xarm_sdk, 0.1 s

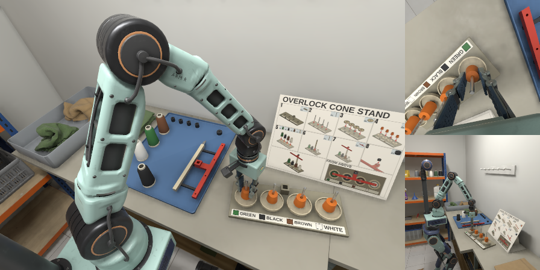R 337 -268 80, 0 0 -100, 39 92 0, 32. Base. Camera -94 -318 757, 67 29 -68, 29 -95 -11
arm.set_servo_cartesian([336.6, -268.5, 80.3, -179.8, 0.0, 157.0])
arm.set_gripper_position(198)
base.move(0.0, 0.0, 0.0)

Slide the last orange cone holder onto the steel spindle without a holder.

arm.set_gripper_position(285)
base.move(0.1, 0.0, 0.0)
